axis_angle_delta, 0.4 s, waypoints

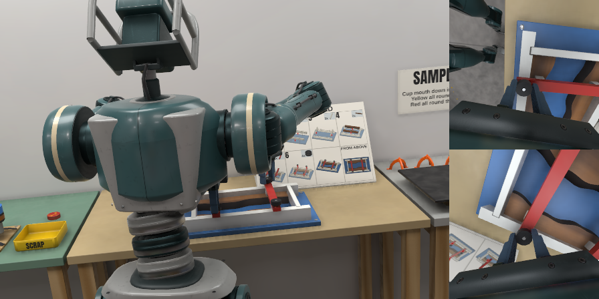R 574 -193 983, 0 0 -100, -76 64 0, 31. L 340 -53 983, 0 0 -100, 100 6 0, 29. Base. Camera -1077 -332 1550, 95 16 -26, 14 -99 -9

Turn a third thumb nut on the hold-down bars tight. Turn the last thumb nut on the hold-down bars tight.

right position: 0.1 -0.1 0.2; gripper: 4.6
left position: 0.1 0.0 0.1; rotation: -0.02 -0.98 0.19 0.5; gripper: 4.4
base: 0.0 0.0 0.0
